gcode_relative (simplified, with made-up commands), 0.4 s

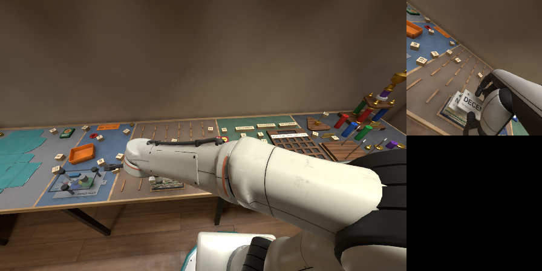R 382 350 874, 0 -1 -100, 99 11 0, 30, tips 23 31 157, 23 101 157, 9 64 89, -15 61 80, -31 59 72. Base. Camera 22 160 1433, 72 2 -69, 3 -100 0

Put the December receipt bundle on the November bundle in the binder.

G91 G1 X-2.8 Y9.1 Z-0.2 A-0.1 B-0.5 C-0.5 S14.5
